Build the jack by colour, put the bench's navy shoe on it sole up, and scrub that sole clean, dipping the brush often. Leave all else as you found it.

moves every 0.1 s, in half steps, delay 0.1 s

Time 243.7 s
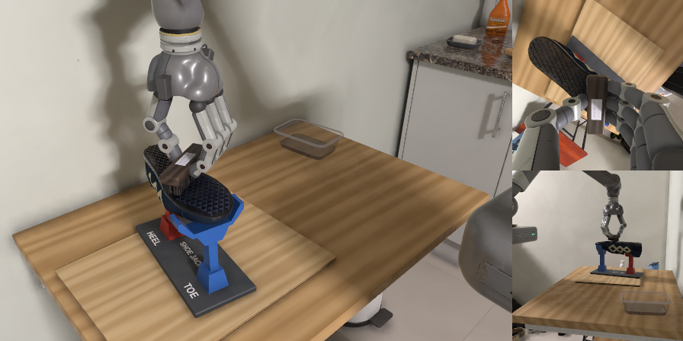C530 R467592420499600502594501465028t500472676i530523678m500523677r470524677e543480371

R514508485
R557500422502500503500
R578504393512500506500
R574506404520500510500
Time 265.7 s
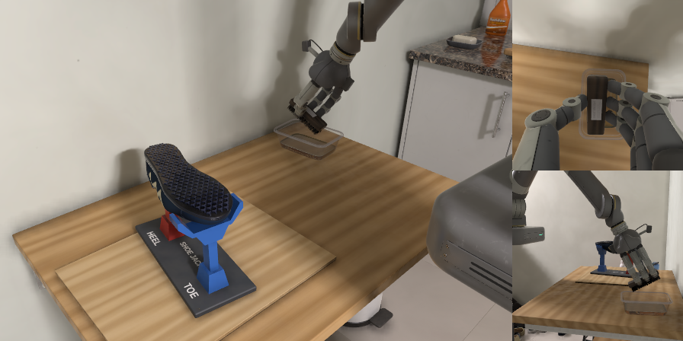C530 R531614532464587533570501572028t500472676i530523678m500523677r470524677e588489442

R466442413490518500500
R468446412490516500500
R470446411490516500500
R470446411490518500500
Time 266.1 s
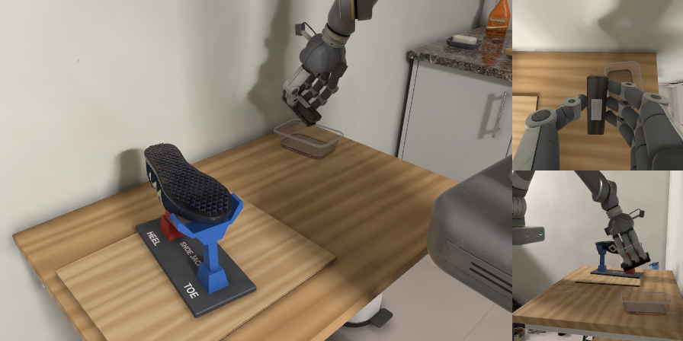C530 R524602513468589532578506562028t500472676i530523678m500523677r470524677e580476424

R467448410490518500500
R467448410489518498500
R464452410489518498500
R458456409489518498500
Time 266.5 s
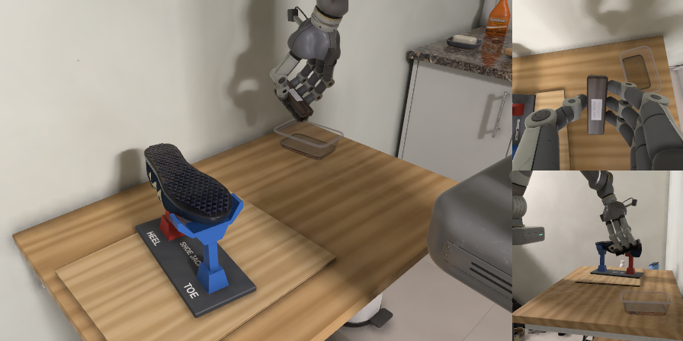C530 R517590494472591530586510550028t500472676i530523678m500523677r470524677e575467405

R454460410488520497500
R450464411488522497500
R445470411488522497500
R441474412486522495500
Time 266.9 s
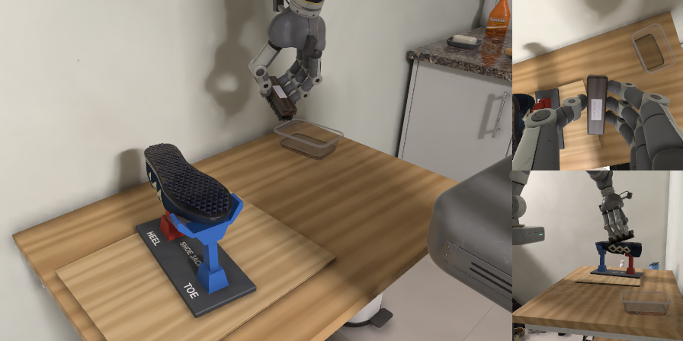C530 R506583474478594526593513535028t500472676i530523678m500523677r470524677e574463391

R438478414486522495500e487498479
R436484416486522495500
R433488418485524493500
R430494417485524493500
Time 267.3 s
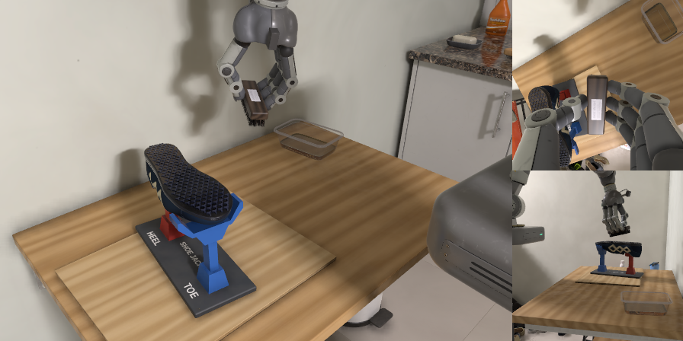C530 R493579455486597519598511516028t500472676i530523678m500523677r470524677e569463387

R427498420485522493500
R428500421485522493500
R425502424485524493500
R423506425486524495500
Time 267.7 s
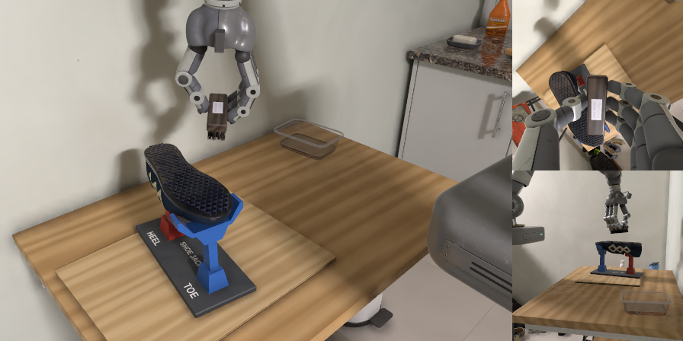C530 R476579437494599511600507497028t500472676i530523678m500523677r470524677e558467386

R425510428486522495500
R430510435486520495500
R442508448488516494500
R459506461492512496500
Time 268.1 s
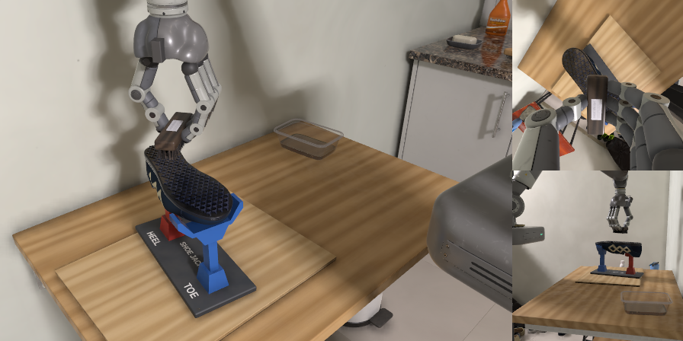C530 R461581423500600502598501481028t500472676i530523678m500523677r470524677e546474385

R480504480
R495500494498502501500
hold
hold
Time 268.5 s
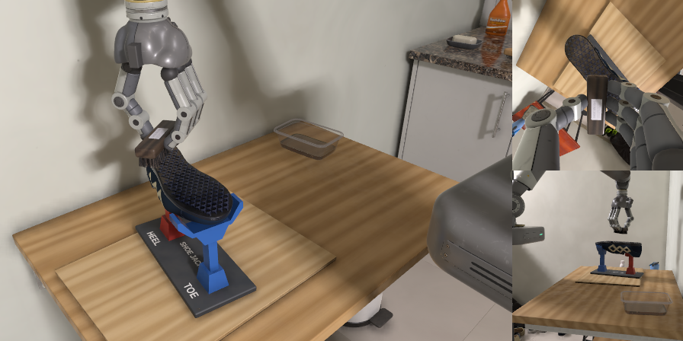C530 R459581420500600500598500478028t500472676i530523678m500523677r470524677e543475385

hold
hold
R502498503
hold
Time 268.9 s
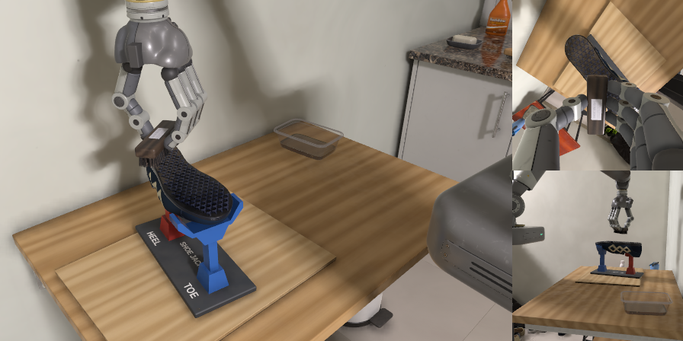C530 R459581420500600500598500478028t500472676i530523678m500523677r470524677e544475385

hold
hold
R484504549
R464508600
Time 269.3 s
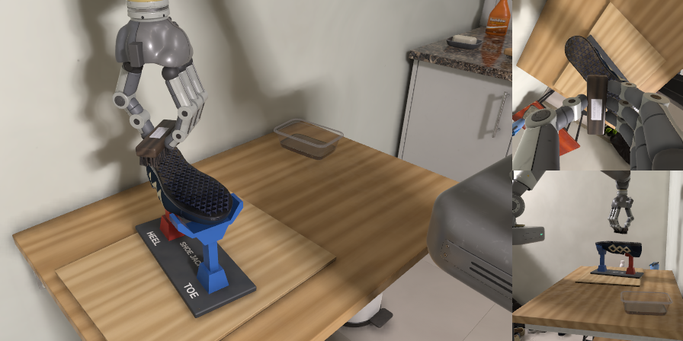C530 R458581424500600501598500478028t500472676i530523678m500523677r470524677e542477387

R453514633
R453518639501502502500
R462534614
R473552584498500501500
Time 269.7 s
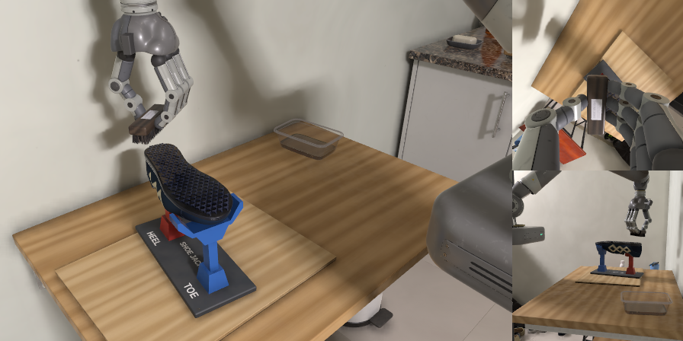C530 R448586451501600500597499477028t500472676i530523678m500523677r470524677e529492401

R485546543
R499528508
R527506458
R551498421
